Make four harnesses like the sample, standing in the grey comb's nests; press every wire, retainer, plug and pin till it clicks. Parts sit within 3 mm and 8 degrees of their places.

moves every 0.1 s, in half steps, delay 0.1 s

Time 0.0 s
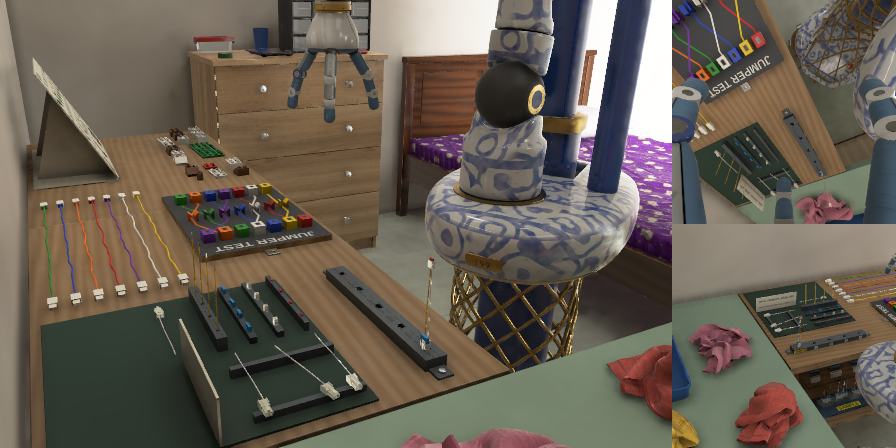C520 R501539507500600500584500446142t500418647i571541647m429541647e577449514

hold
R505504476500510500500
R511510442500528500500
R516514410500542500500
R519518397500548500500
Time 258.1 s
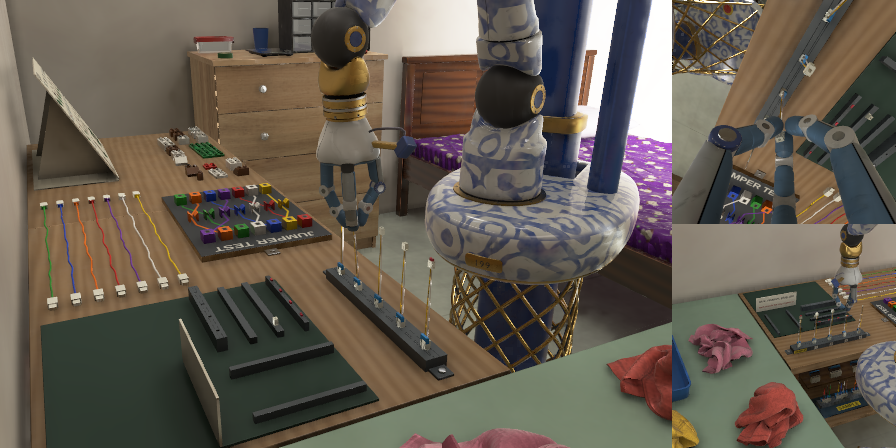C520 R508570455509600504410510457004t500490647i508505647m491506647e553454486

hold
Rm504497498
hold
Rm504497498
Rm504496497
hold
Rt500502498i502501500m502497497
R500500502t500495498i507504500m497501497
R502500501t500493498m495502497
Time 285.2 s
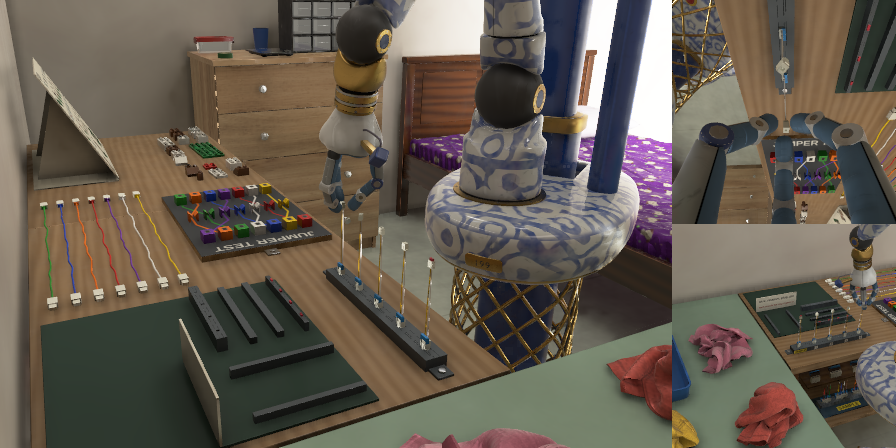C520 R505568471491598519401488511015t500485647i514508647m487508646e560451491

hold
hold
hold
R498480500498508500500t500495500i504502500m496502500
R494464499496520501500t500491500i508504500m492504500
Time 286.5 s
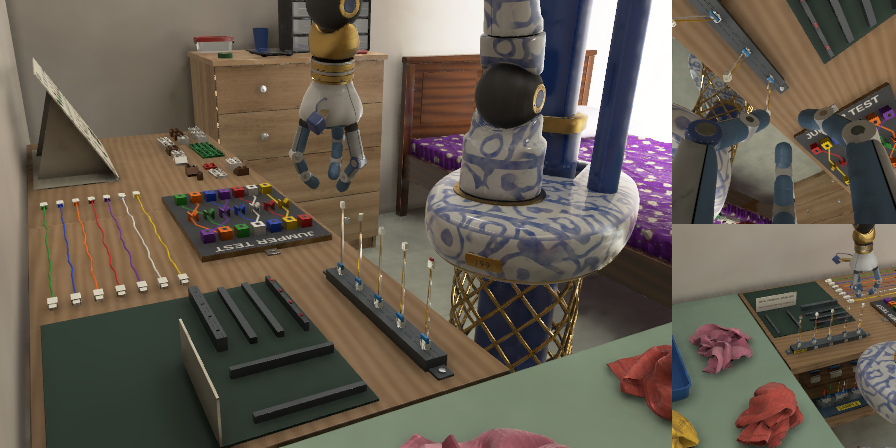C520 R499559469499599514430489570033t500476647i521512647m479512646e560451492

R493494497497524503500
hold
hold
Rm500501500
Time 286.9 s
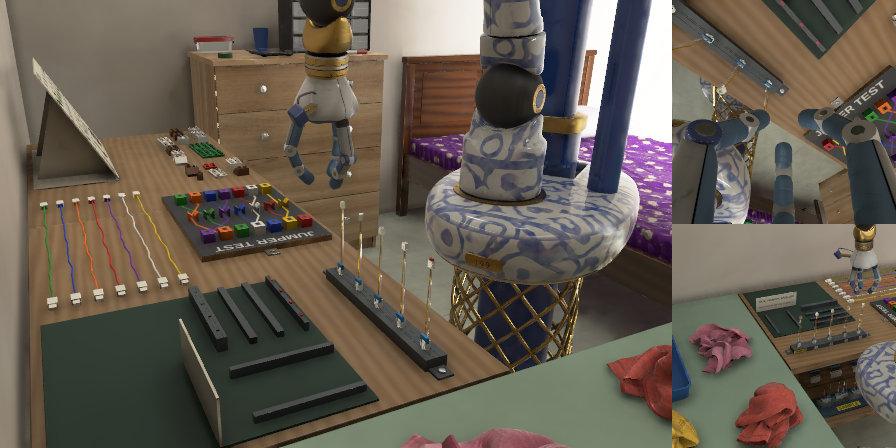C520 R498557469499599512441490580033t500476647i521512647m479512646e559451492

Rt500492503i507504503m493505503
Rt500474505i523514505m477514505
Rt500454503i540523503m461523503
Rt500455498i542524497m458524498
Rt500467495i530517494m470517495
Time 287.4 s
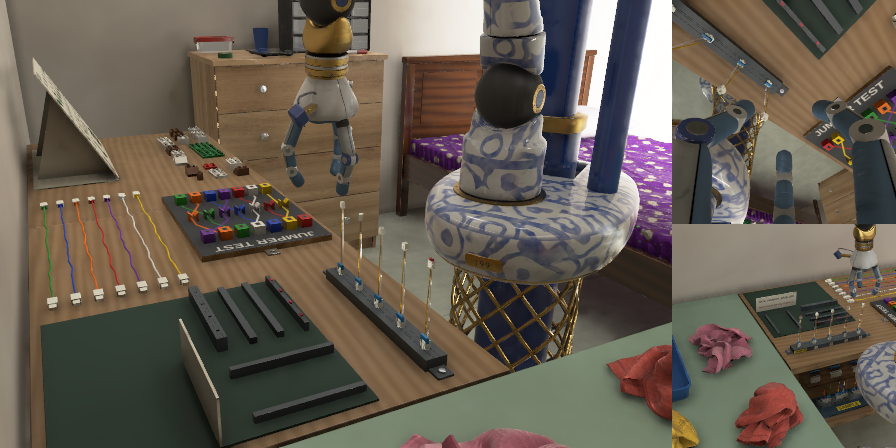C520 R498557469499599512440490580080t500451652i541524652m459524652e559451492

Rt500484495
hold
hold
hold
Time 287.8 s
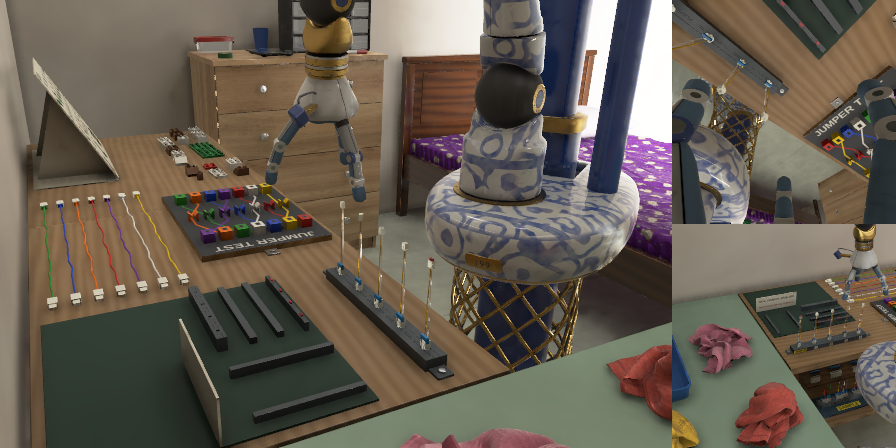C520 R498557469499599512440490580142t500419647i570540647m430540647e559451492

R483526496498518500500t500505500i497499500m502499500
R467554491496536501500t500513500i492496500m507496500
R456574486494546501500t500513500i489494500m510494500
R454580486493550504500t500510500i490494500m509495499
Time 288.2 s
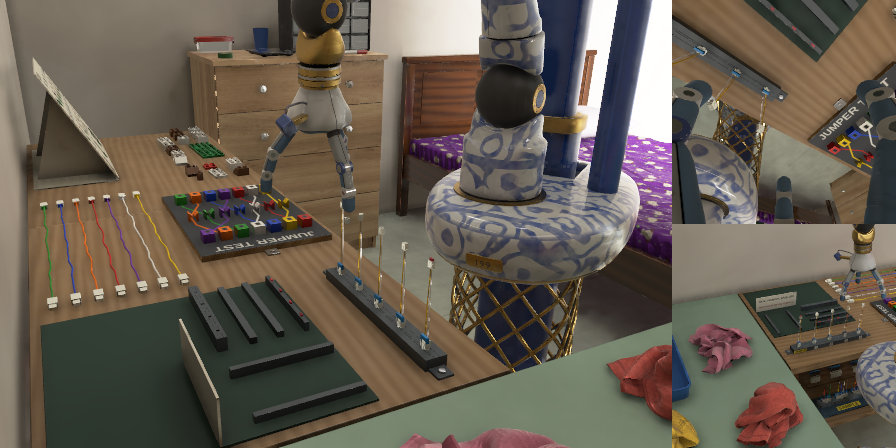C520 R495563468501599511451491586139t500424647i567539647m432539647e554453488

R452582487491552504500t500506500i490494500m509495499
R452582487491552504500t500504500i490494500m509495500
R452582487491552504500t500504500i490494500m510494500
R456580486493550504500t500505500i490494500m510494500
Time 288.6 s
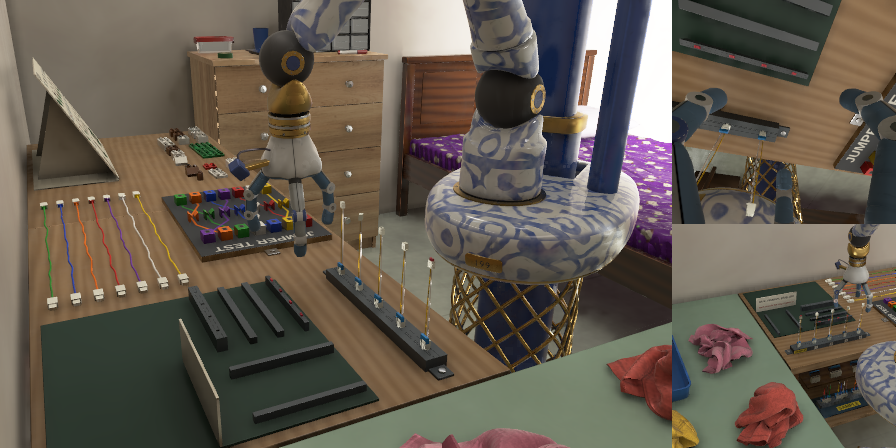C520 R485580465502600505486495599112t500435647i554531647m444532647e540461477

R465572490495538503500t500507500i490494500m510494500
R478560493495524503500t500508500i490494500m510494500
R491534498t500509500i490494496m510494498
R498512500499504502500t500509500i490494492m510494494
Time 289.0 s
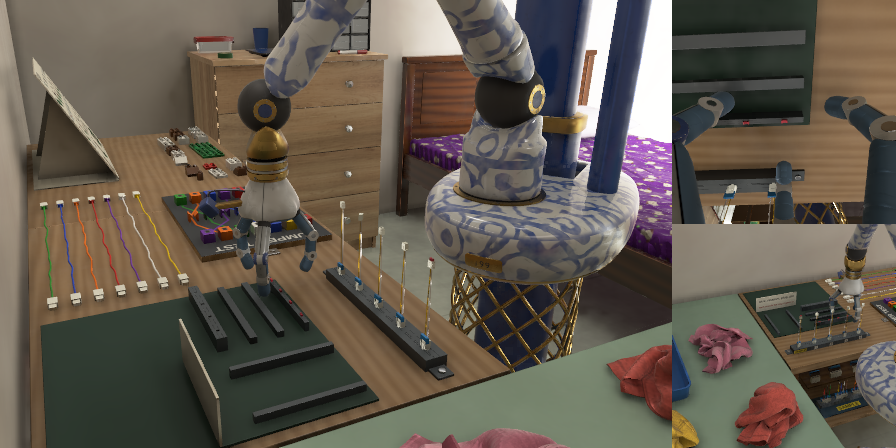C520 R478595463502600501514499599089t500442647i542524647m456525647e529471470

Rt500509500i490494488m510494490
R500502500t500511500i490494489m511494488
Rt500512495i490495493m510494491
Rt500512492i491495497m509495495
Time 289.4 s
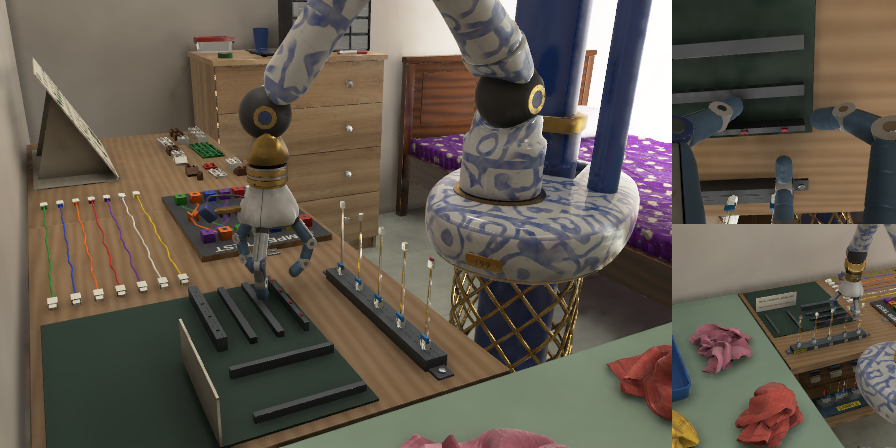C520 R477596462500600500515500599063t500450647i529517635m470517637e528471470

Rt500511489i491495499m509495498
Rt500513490i489494500m510494500
Rt500511494i491495500m510494500
Rt500509497i496497500m504498500
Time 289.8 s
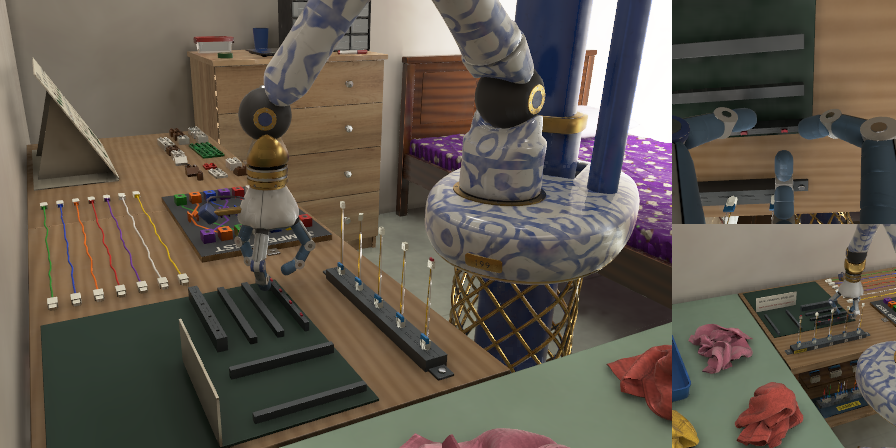C520 R477597462501600500515500599036t500466636i518511633m480511633e528472470

Rt500506499i497498500m504498500
Rt500505500
Rt500506500
Rt500506500
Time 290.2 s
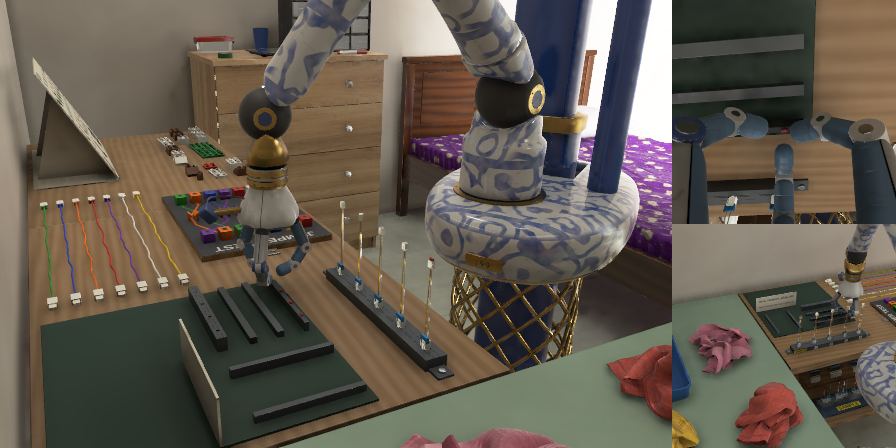C520 R477597462501600500515500599020t500476633i513507633m486508633e528472470

Rt500506500
Rt500505500
Rt500501499i498499498m503498498
Rt500504497i494496495m507496495
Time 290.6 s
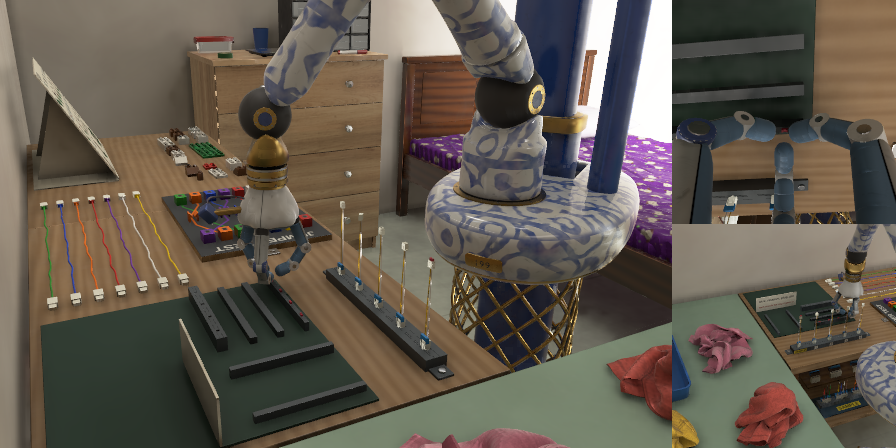C520 R477597462501600500515500599014t500483633i512507633m487507633e528472470

Rt500501499i499499499m502499499
Rt500504499i497498498m503498498
Rt500500502i503502503m496502503
Ri503502502
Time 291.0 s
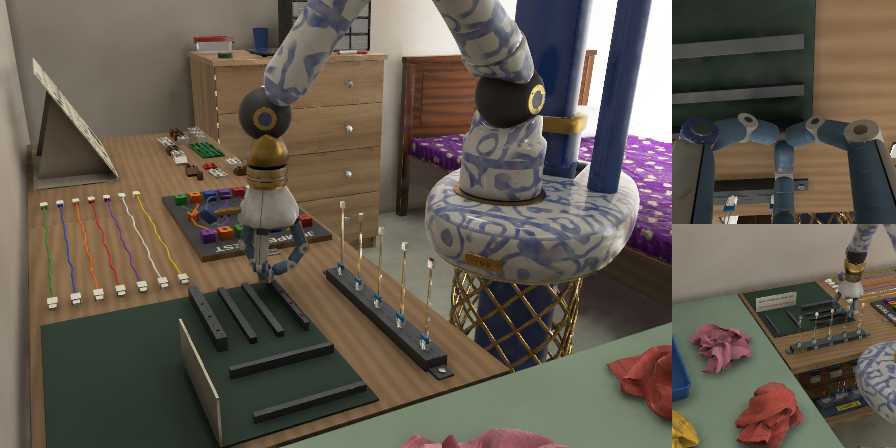C520 R477597462501600500515500599006t500487631i509505630m491505630e528472470

hold
R500504500500496500500
R500510498500490500500
R500510498500490500500
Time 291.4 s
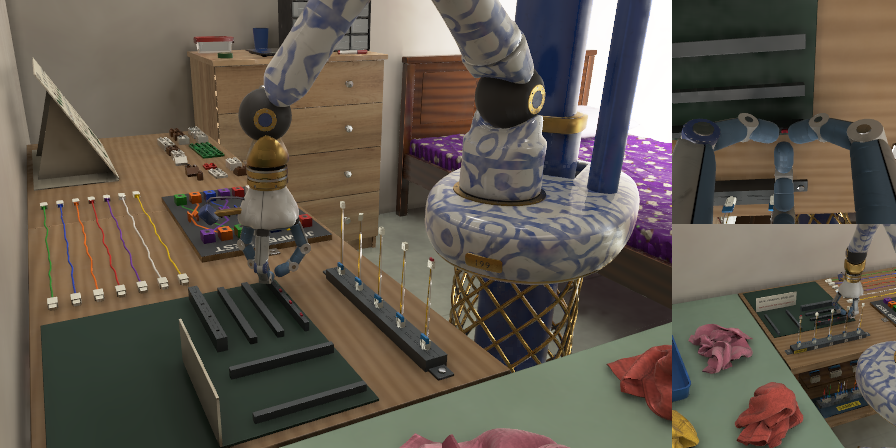C520 R477597462501600500513500599012t500486633i512507632m488507633e528472470

hold
hold
R500500500
R500498500
hold
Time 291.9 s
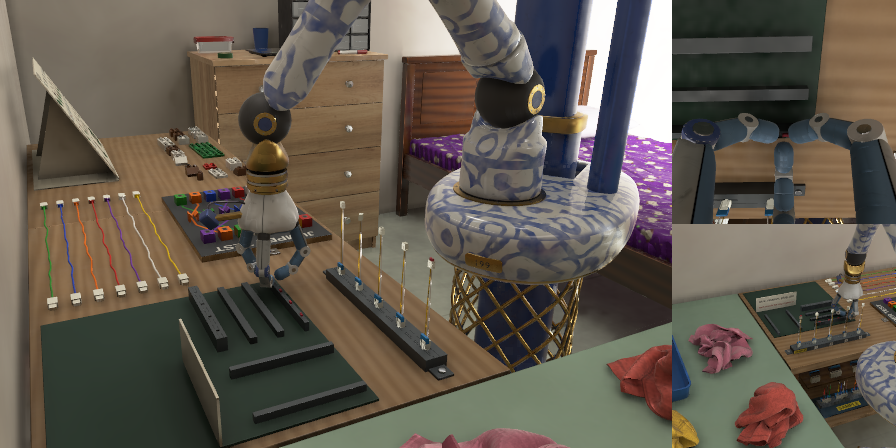C520 R477598462501600500510500600012t500486633i512507632m488507633e527472470

hold
R500502500
hold
hold
R500500500
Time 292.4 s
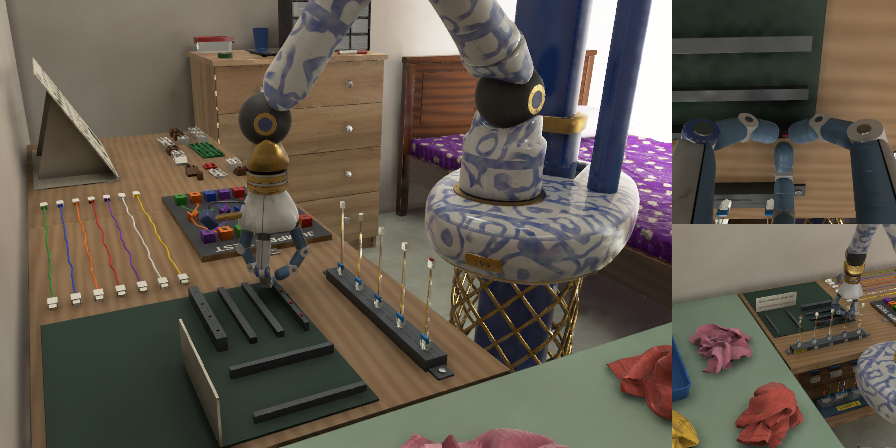C520 R477598462501600500510500600012t500486633i512507632m488507633e527473470

hold
Rt500503500i498499500m503499500
Rt500505500i496498500m504498500
Rt500505500m505497500
Rt500505500i496498500m505497500
Rt500505500i496498500m505497500
Rt500505500i496498500
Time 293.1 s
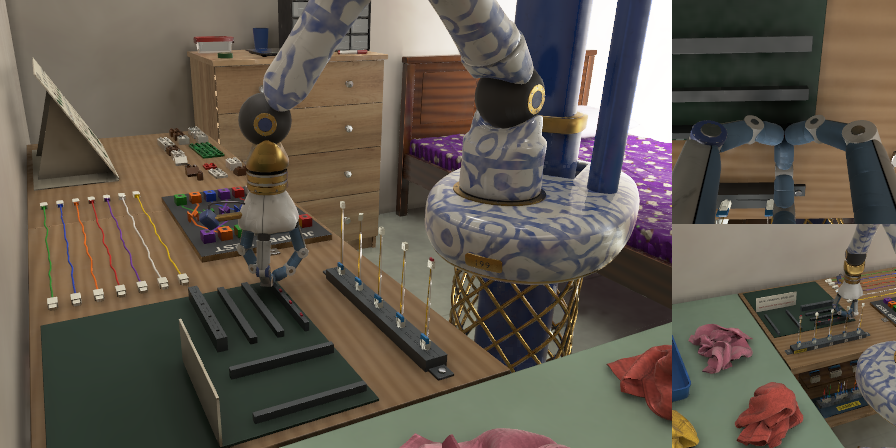C520 R477598462501600500510500600002t500491633i508505632m492504633e527473470

Rt500501499i499499499m502499498
Rt500502497i497498497m504498496
hold
Rt500504498i496497497m505497497
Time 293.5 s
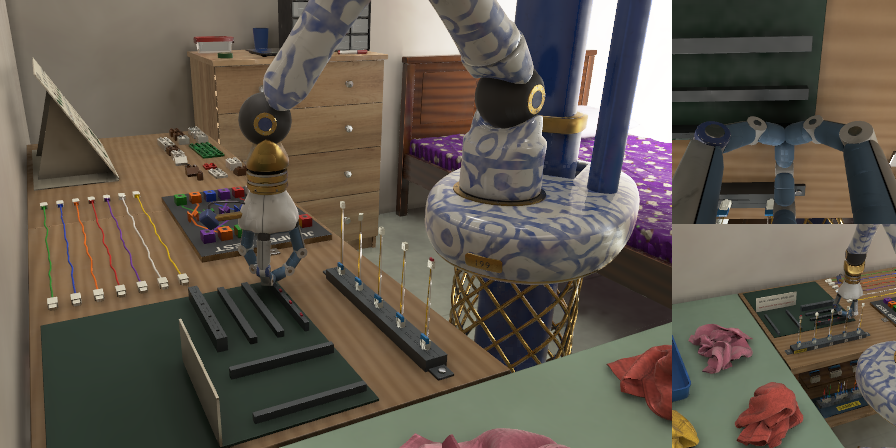C520 R477598462501600500510500600000t500493633i508504633m494504633e527473470

hold
R500494500
R500488500
R500486500
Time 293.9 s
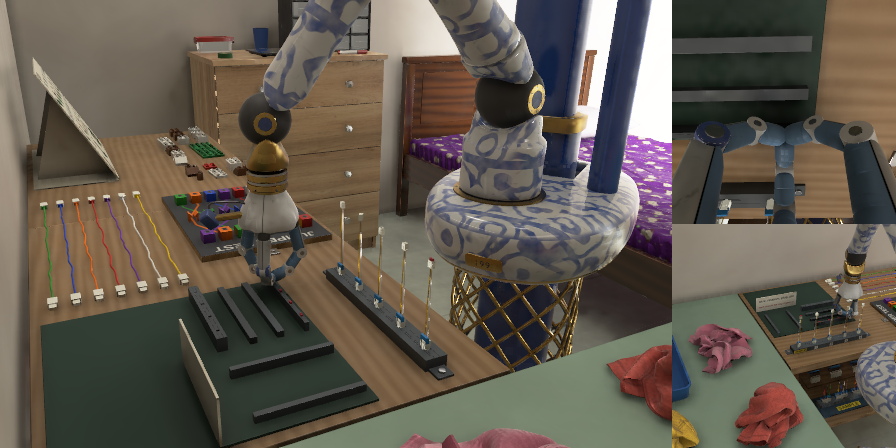C520 R477598462501600500510500600000t500493633i508504633m494504634e527472470

R500486500
hold
R500496500
hold
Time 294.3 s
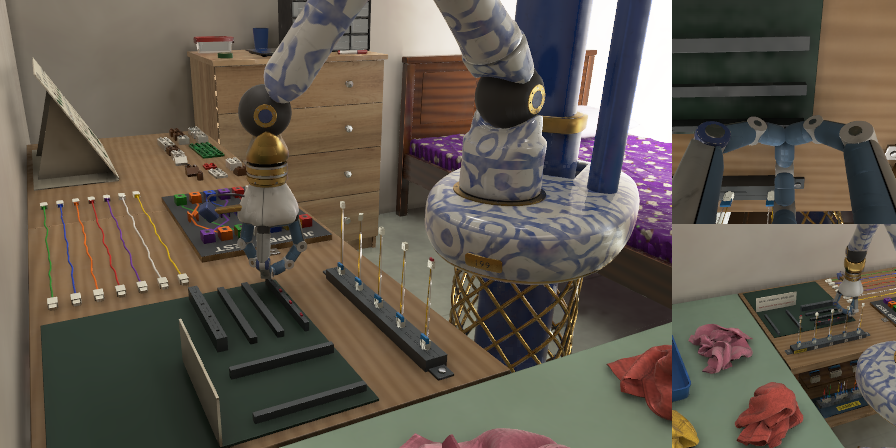C520 R477596462501600500510500600000t500493633i508504633m494504634e529471470

hold
R518474488
R539448472500498500500e548464511
R558432458
R568434449
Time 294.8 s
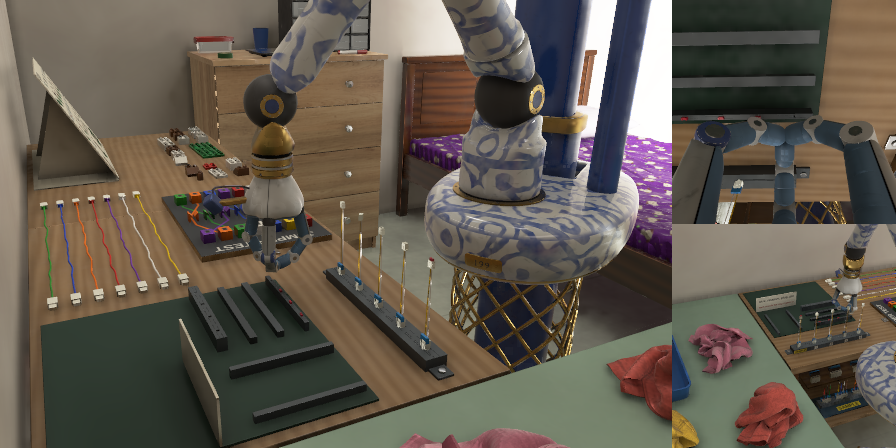C520 R481590459500600500509500600000t500493633i508504633m494504634e534467471

R573436444
R577438443
R579444443
R581450440
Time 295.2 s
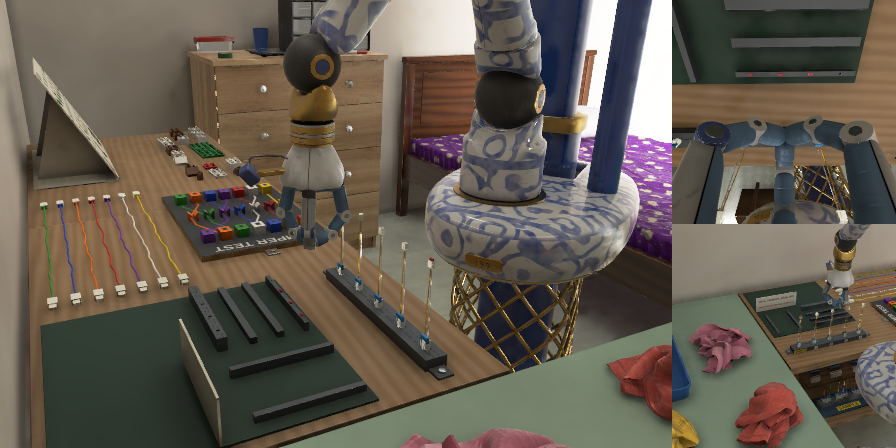C520 R496577448500600500509500600000t500493633i508504633m494504634e549459474

R582454438500498498500
R582458438
R576468445
R568478455
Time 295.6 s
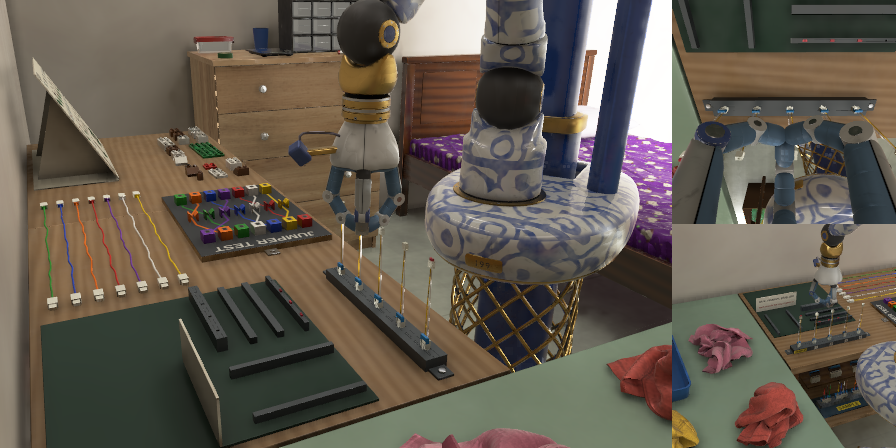C520 R513567435500600500508500600000t500493633i508504633m494504634e560455478

R546498477
R526518496
R511518504
R505508503
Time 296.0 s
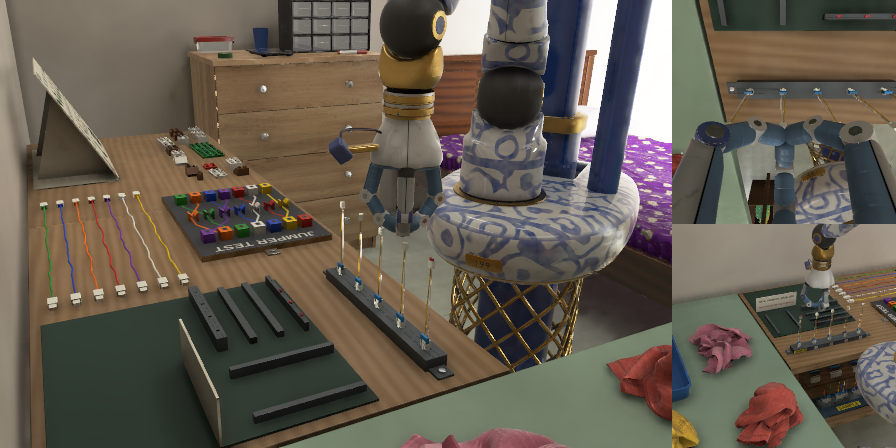C520 R523566430500600500508500600000t500493633i508504633m494504634e564454479

hold
hold
R500504498
R499508496
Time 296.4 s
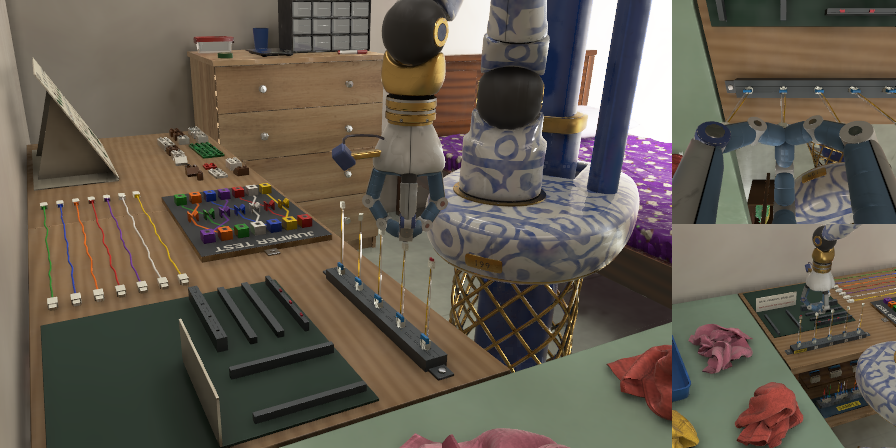C520 R523567430500600500508500600000t500493633i508504633m494504634e564454478

hold
hold
hold
hold
R500498500
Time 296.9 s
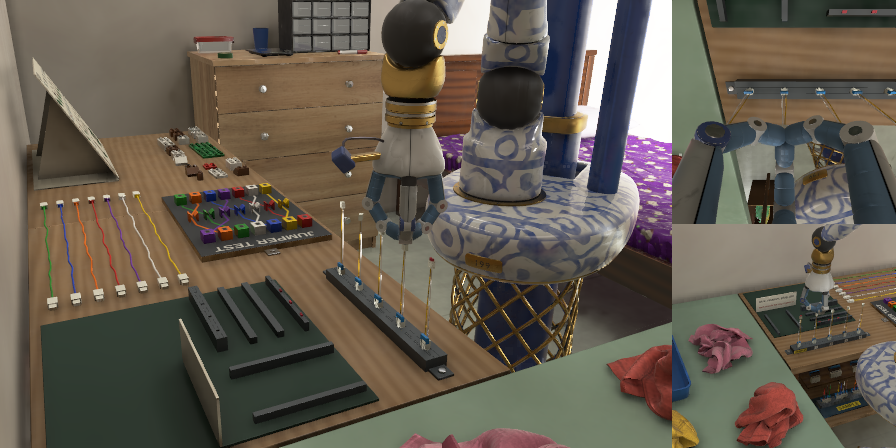C520 R523568429500600500508500600000t500493633i508504633m494504634e564454478

R500496500
R500496500
hold
hold
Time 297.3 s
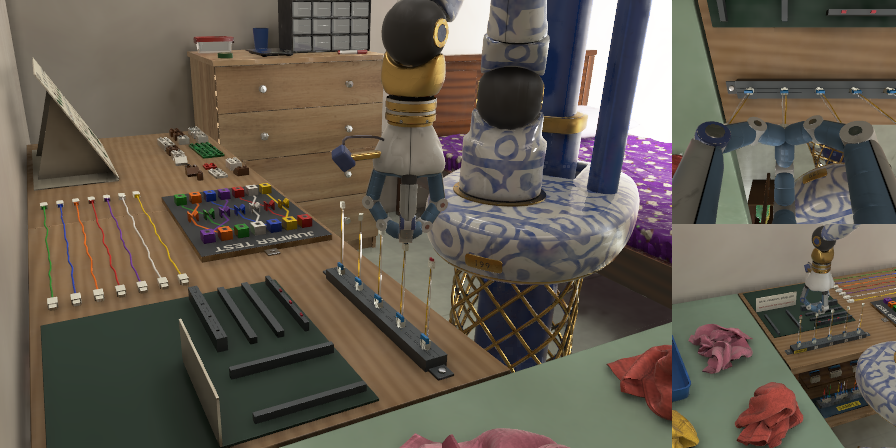C520 R523567429500600500508500600000t500493633i508504633m494504634e564454478

hold
hold
hold
hold
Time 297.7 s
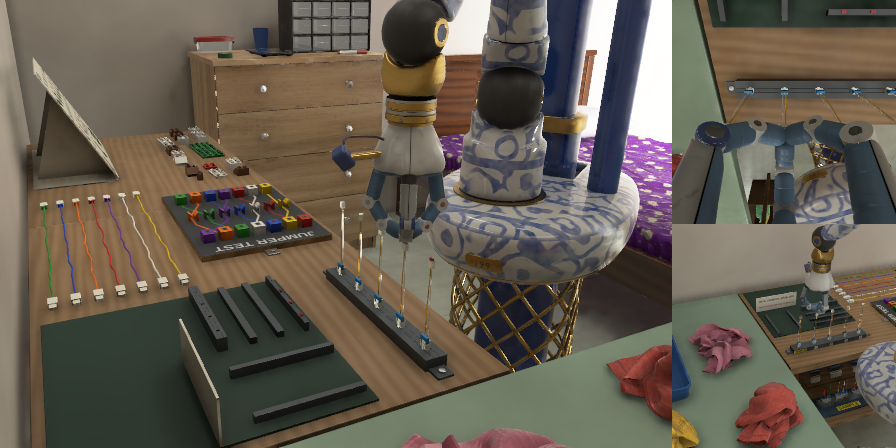C520 R523567429500600500508500600000t500493633i508504633m494504634e564454478

hold
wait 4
R500502502
R500504502
hold
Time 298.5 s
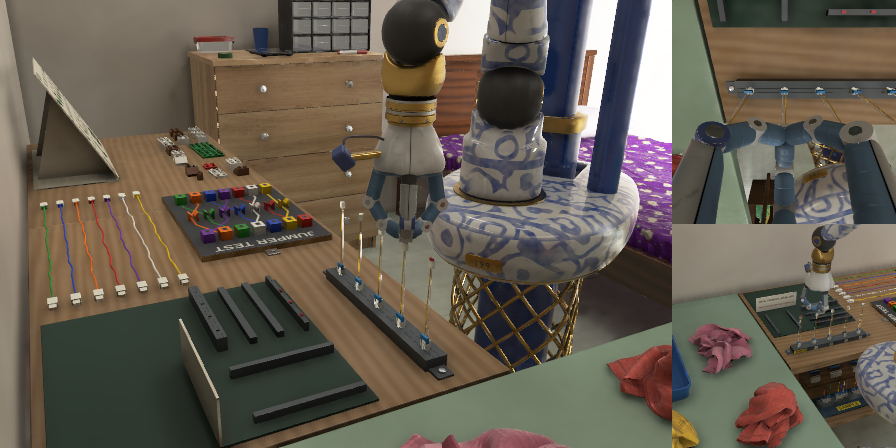C520 R523567429500600500508500600000t500493633i508504633m494504634e564454478

R500502500
hold
hold
R500498500
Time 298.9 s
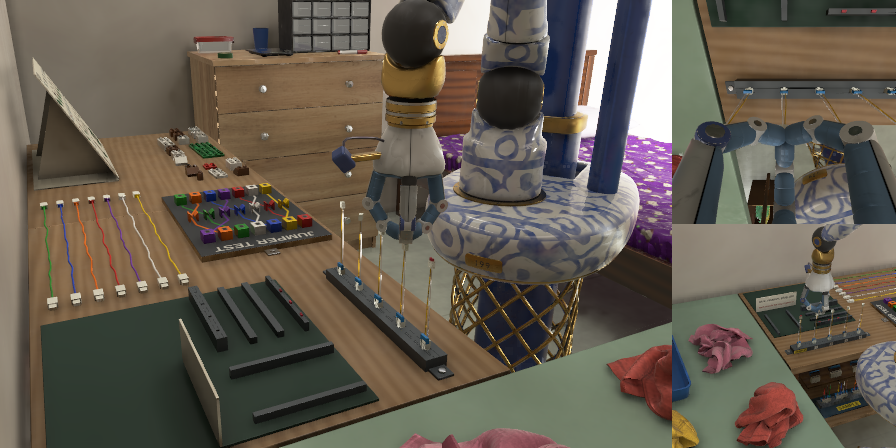C520 R523568430500600500508500600000t500493633i508504633m494504634e564454478

R500496500
R500496500
hold
hold
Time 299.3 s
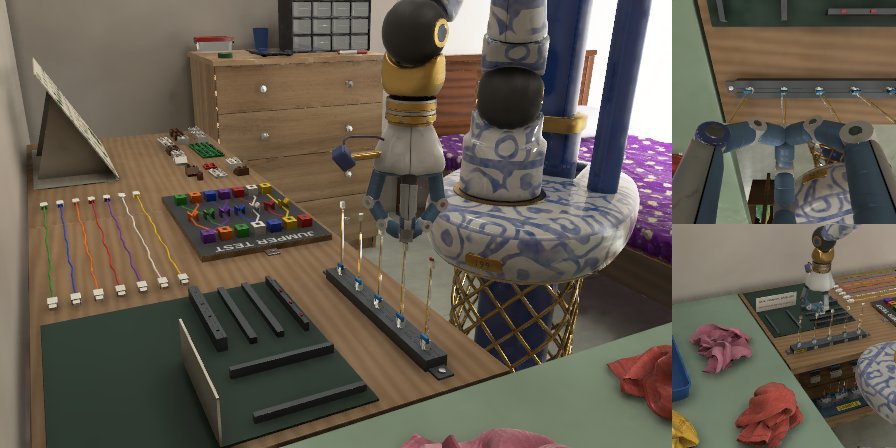C520 R524567430500600500508500600000t500493633i508504633m494504634e564454478

R500502500
R500504500
R500504500
hold
hold
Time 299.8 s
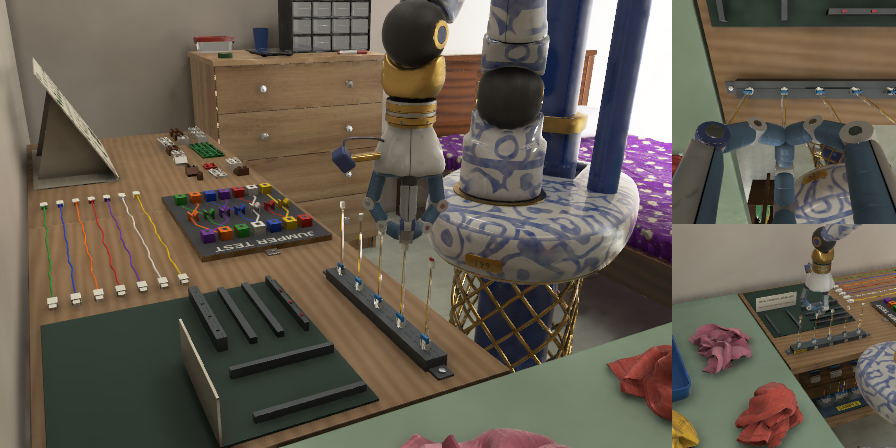C520 R523567430500600500508500600000t500493633i508504633m494504634e564454478

R500498500
R500494500
hold
hold
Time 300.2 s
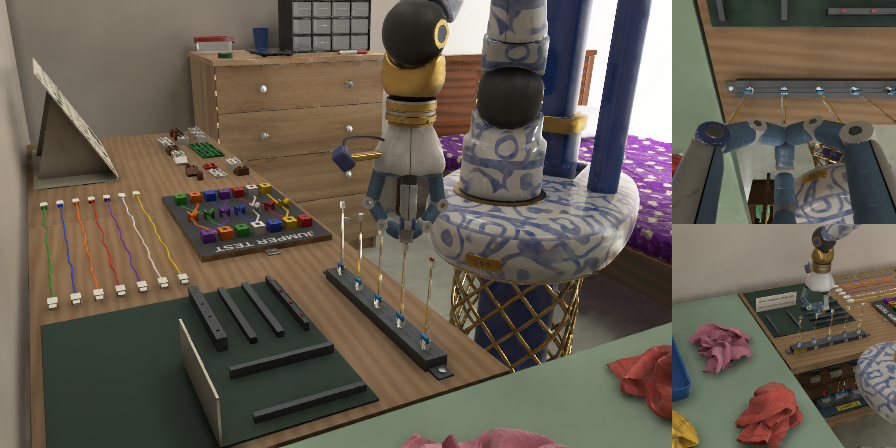C520 R524567430500600500508500600000t500493633i508504633m494504634e564454478

hold
R500504498
R500506500
R500504500
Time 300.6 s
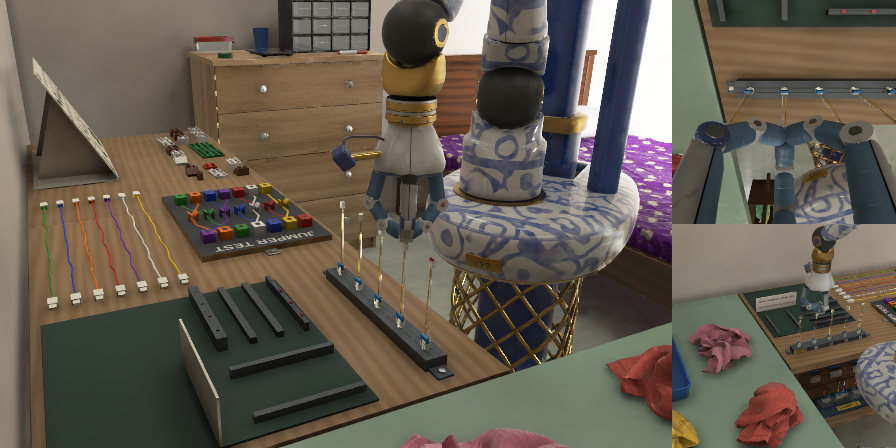C520 R523567429500600500508500600000t500493633i508504633m494504634e564454478

hold
hold
R500498500
R500496500t500503498i495497496m504497497
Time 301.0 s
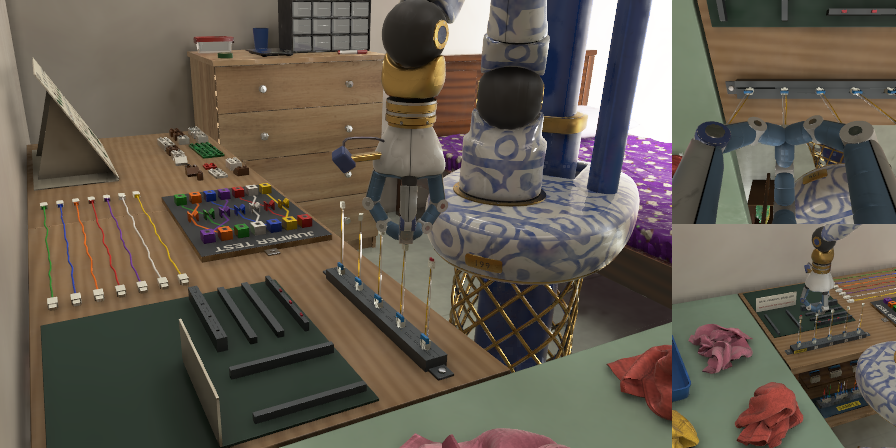C520 R524567429500600500508500600000t500493633i508504633m494504634e564454478

R500496500
hold
hold
R500502500
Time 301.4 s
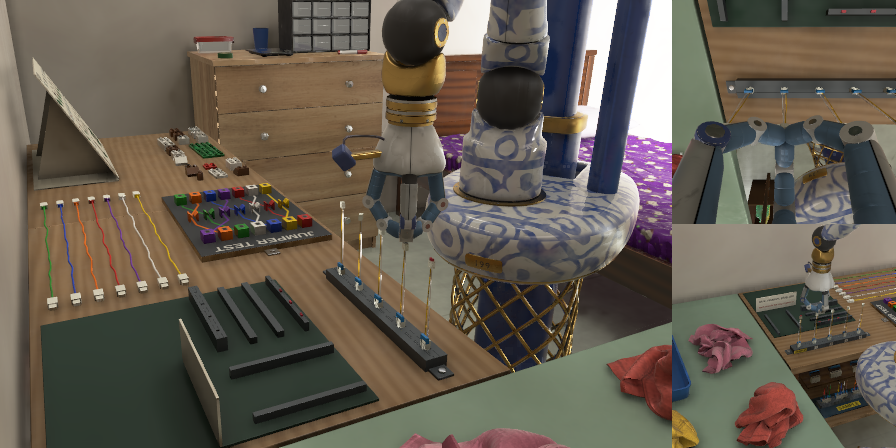C520 R524567429500600500508500600000t500493633i508504633m494504634e564454478

R500504500
R500504500
hold
hold
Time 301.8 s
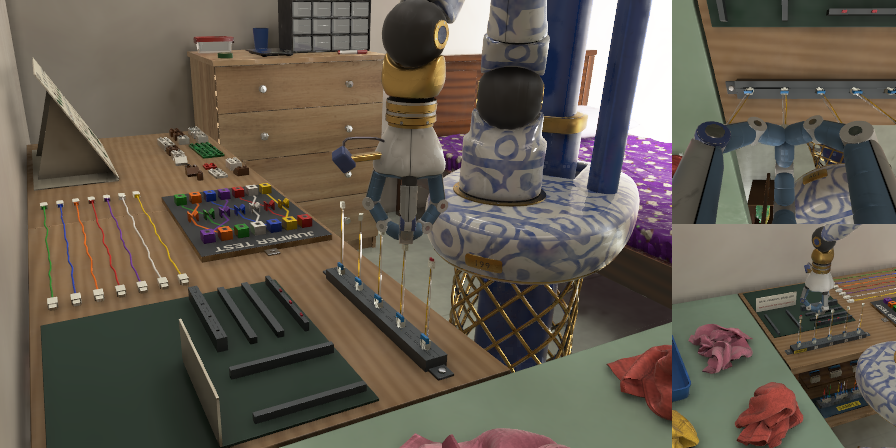C520 R524568429500600500508500600000t500493633i508504633m494504634e564454478

R500498500
R500494500
hold
hold
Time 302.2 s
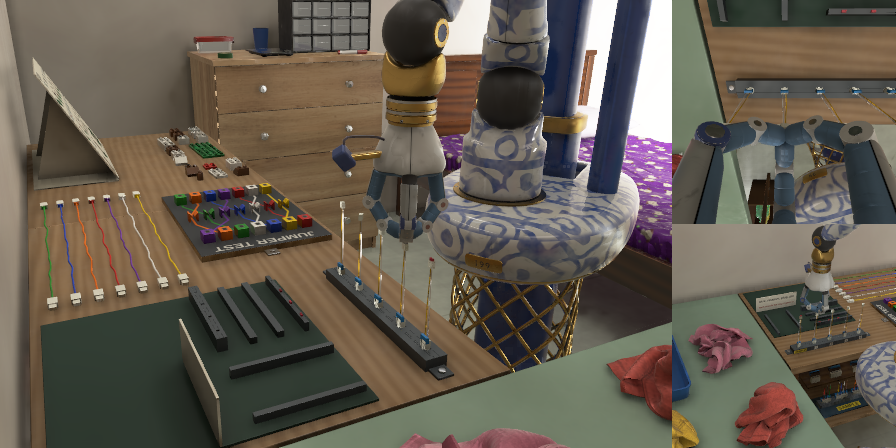C520 R524567429500600500508500600000t500493633i508504633m494504634e564454478

hold
R500504500
R500506500
hold
hold
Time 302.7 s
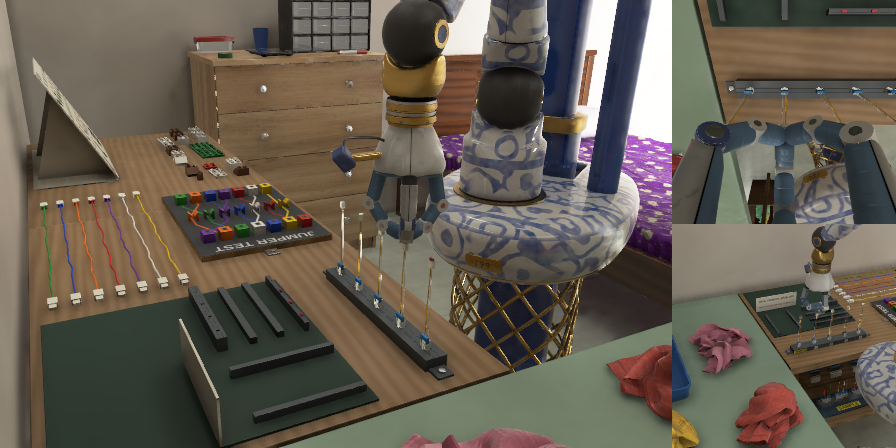C520 R524568429500600500508500600000t500493633i508504633m494504634e564454478

hold
R500498500
R500496500
R500496500
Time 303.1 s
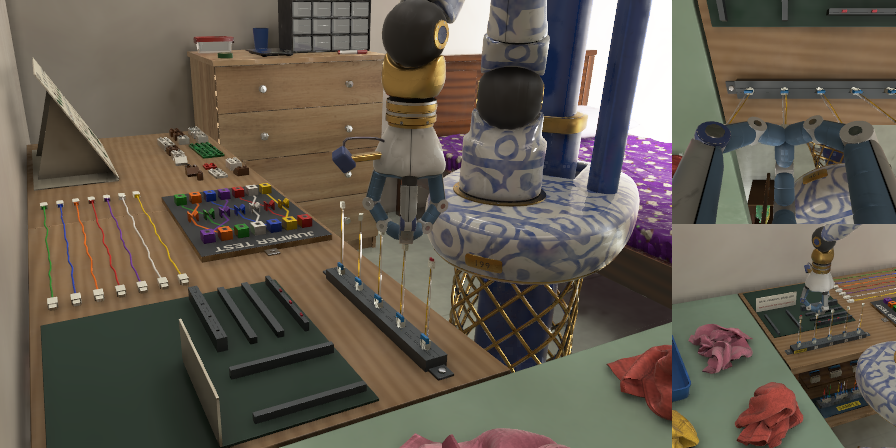C520 R524567429500600500508500600000t500493633i508504633m494504634e564454478

hold
hold
R499502502
R499504502
hold
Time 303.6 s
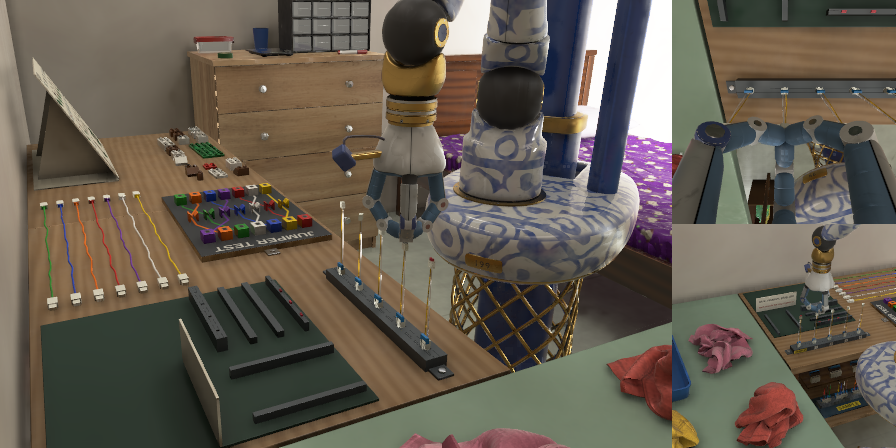C520 R524567430500600500508500600000t500493633i508504633m494504634e564454478

hold
hold
R500504500
hold
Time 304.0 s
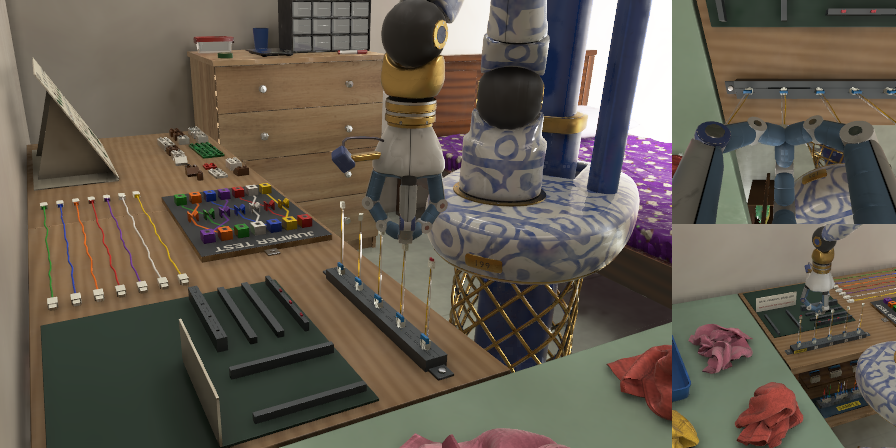C520 R523567430500600500508500600000t500493633i508504633m494504634e564454478

hold
R500500500
R500494500
hold
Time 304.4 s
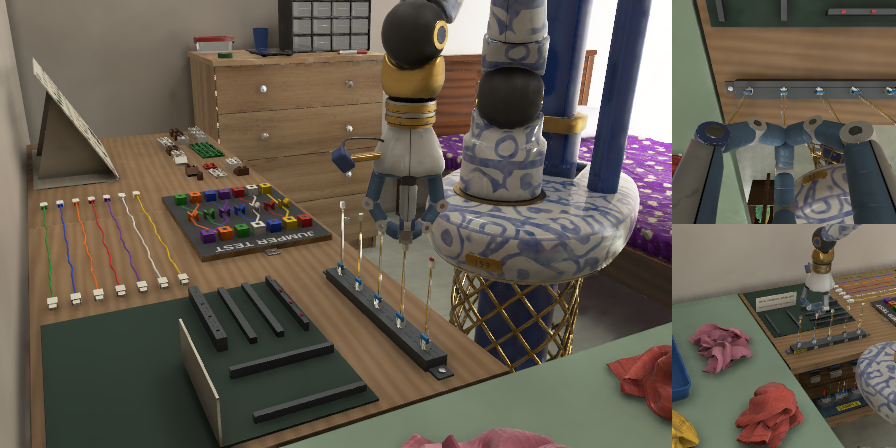C520 R523568430500600500508500600000t500493633i508504633m494504634e564454478

hold
hold
R502502500
R502504500
R502504500
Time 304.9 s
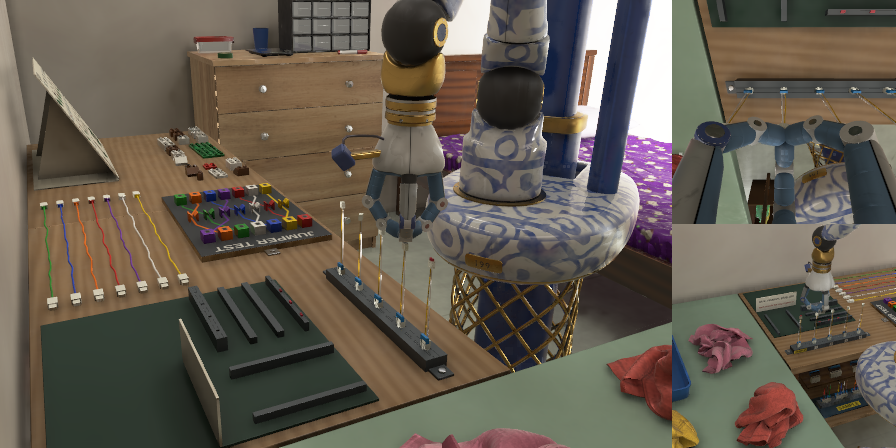C520 R523567430500600500508500600000t500493633i508504633m494504634e564454478

hold
hold
hold
R500502500
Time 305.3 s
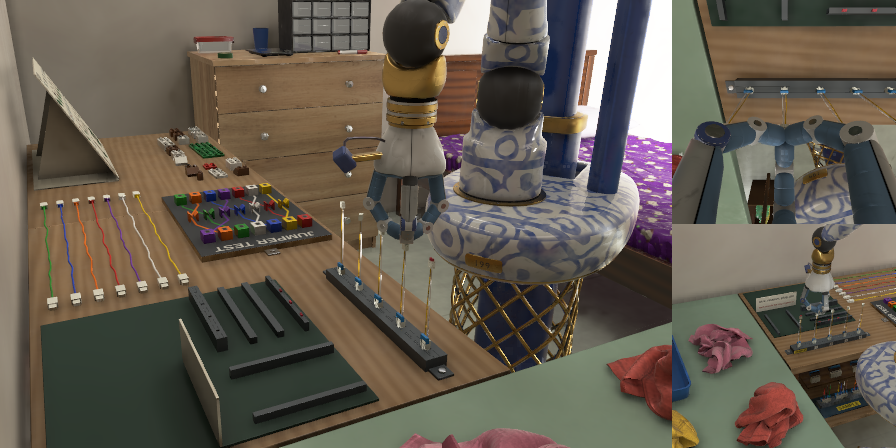C520 R524568430500600500508500600000t500493633i508504633m494504634e564454478

R500504500
hold
hold
R500498500
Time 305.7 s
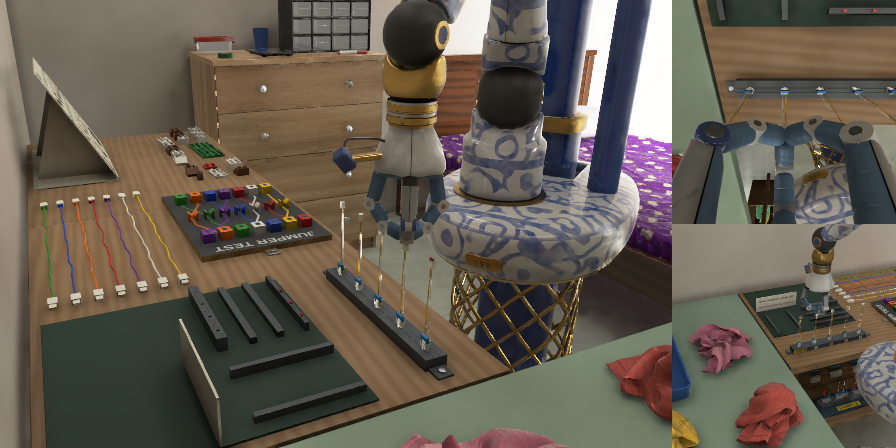C520 R524568429500600500508500600000t500493633i508504633m494504634e564454478

R498494500
hold
hold
hold
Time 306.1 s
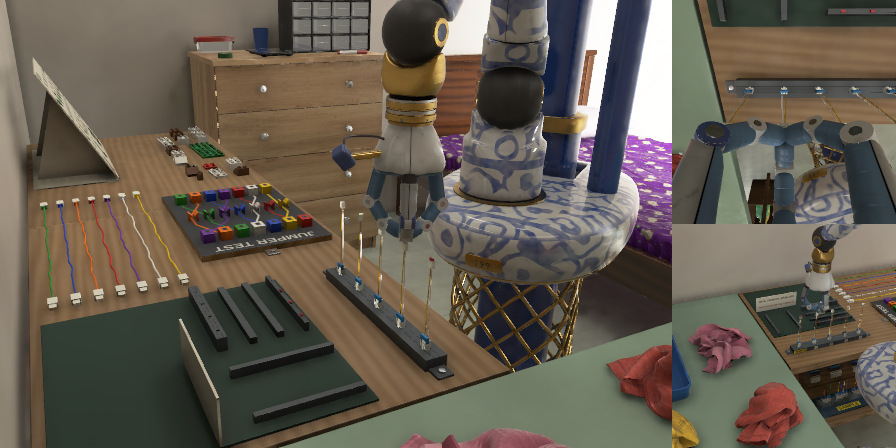C520 R523567430500600500508500600000t500493633i508504633m494504634e564454478

hold
R500502500
R500504500
R500504502
hold
